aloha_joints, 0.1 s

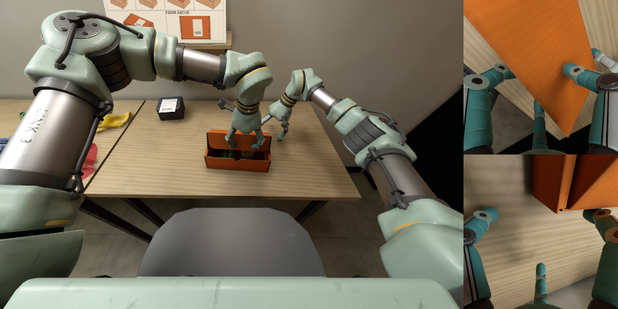R joints 77 26 -69 58 -123 103 119, 643 -161 46, 3 34 -94, 52 79 31, 126, tips 0 -71 147, 62 35 146, -61 35 147. L joints 110 6 -105 96 -108 88 57, 488 -46 136, 18 -2 -98, 98 -8 18, 65, tips 0 43 146, 33 -22 146, -33 -22 146. Torso joints 269. Base. Head 0 50. Camera 103 -1 520, 64 0 -77, 0 -100 0
[1.915, 0.106, -1.839, 1.669, -1.878, 1.537, 0.987, 0.46, 0.000, 0.043, 0.146, 0.033, -0.022, 0.146, -0.033, -0.022, 0.146, 1.348, 0.447, -1.205, 1.004, -2.154, 1.792, 2.074, 0.88, 0.000, -0.071, 0.147, 0.062, 0.035, 0.146, -0.061, 0.035, 0.147, 0.269, 0.000, 0.000, 0.000, 0.000, 0.873]

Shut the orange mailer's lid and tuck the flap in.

[1.911, 0.106, -1.841, 1.666, -1.877, 1.536, 0.985, 0.46, 0.000, 0.041, 0.146, 0.036, -0.021, 0.147, -0.034, -0.019, 0.146, 1.348, 0.447, -1.205, 1.003, -2.154, 1.792, 2.074, 0.89, 0.000, -0.071, 0.147, 0.062, 0.035, 0.146, -0.061, 0.036, 0.147, 0.269, 0.000, 0.000, 0.000, -0.003, 0.873]
